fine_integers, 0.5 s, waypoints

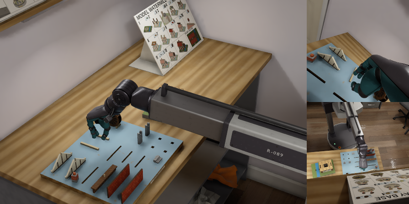R 838 -152 953, -1 -1 -100, 97 -26 0, 17, tips 15 31 122, 23 64 123, 6 64 123, -9 31 78, -18 32 70. Base. Camera 336 1049 1954, 20 -80 -56, -97 -24 -2
83752,-15177,95273,24899,19110,-147,1736,1520,3128,12218,2345,6371,12303,619,6358,12325,-877,3141,7840,-1841,3217,7047,0,0,0

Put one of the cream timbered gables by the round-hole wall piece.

89812,-5453,93414,25155,18818,-95,1768,1531,3105,12223,2349,6381,12371,617,6379,12333,-880,3093,7789,-1802,3290,7053,-14,-16,0
